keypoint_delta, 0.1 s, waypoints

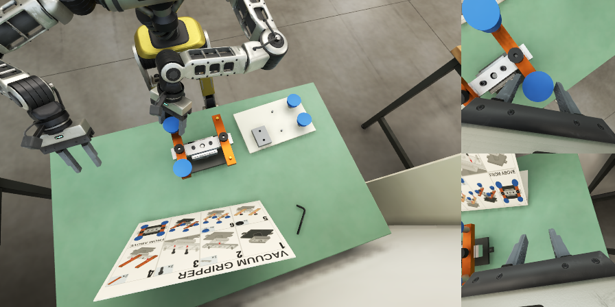R -378 575 160, 19 82 -54, -94 0 -34, 43. L -167 615 305, -17 94 -30, -85 1 52, 68. Base. Camera 762, 3 94 33, 100 -4 0

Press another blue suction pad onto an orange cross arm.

R500500500 L500496502504500496496500500 B500500500
